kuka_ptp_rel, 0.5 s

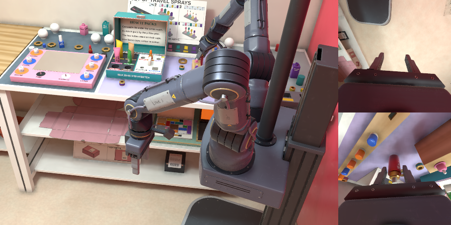R joints 59 31 3 97 8 16 -47, 378 -595 833, 38 -14 -91, 34 94 0, 45. L joints 77 13 66 128 -43 51 18, 310 311 927, 0 0 -100, 0 100 0, 60. Torso joints 513. Base. Camera -24 1056 1749, 25 -75 -61, -94 -35 5

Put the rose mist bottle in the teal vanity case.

R: PTP_REL {A1 0.05, A2 0.01, A3 -0.02, A4 -0.10, A5 -0.03, A6 0.16, A7 -0.02}
R: GRIP(30.8)
